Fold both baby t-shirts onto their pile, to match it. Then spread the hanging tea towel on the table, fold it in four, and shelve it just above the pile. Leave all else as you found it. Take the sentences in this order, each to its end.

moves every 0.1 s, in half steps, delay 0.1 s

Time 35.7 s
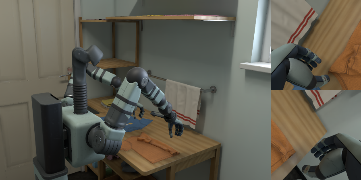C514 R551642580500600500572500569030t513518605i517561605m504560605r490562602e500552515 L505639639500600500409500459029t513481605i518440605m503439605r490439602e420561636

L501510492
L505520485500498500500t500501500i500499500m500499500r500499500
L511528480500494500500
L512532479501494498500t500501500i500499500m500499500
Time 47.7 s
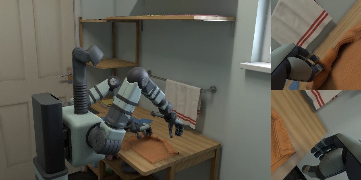C514 R551642580500600500572500570030t513518605i517561605m504560605r490562602e500552515 L523669633539586532433550446000t515458600i519448607m501456604r489460603e466582619

L482494502
L482494502498500499500
L485496501
L488500498
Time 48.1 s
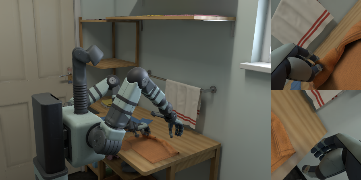C514 R551642580500600500572500570030t513518605i517561605m504560605r490562602e500552515 L519668634539587531433550445000t515458600i519448607m501456604r489460603e465580619

L488500498
L489502496
L490504499
L492506497
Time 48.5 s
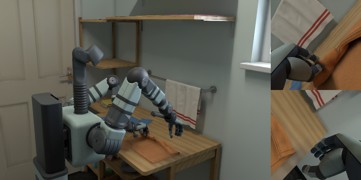C514 R551642580500600500572500570030t513518605i517561605m504560605r490562602e500552515 L518668634539587531433550445000t515457600i519448607m501456604r489460603e465580619

L494506498
hold
hold
hold
L497498501497500503500t503474482
